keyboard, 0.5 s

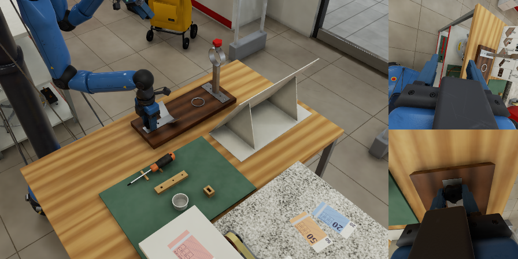R -187 1020 1016, 0 100 0, -67 0 74, 36. L -220 811 1501, 58 82 0, 59 -42 -69, 62. Base. Camera 1073, -1 72 69, 100 1 0

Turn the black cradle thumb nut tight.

R> d1 e38 x10
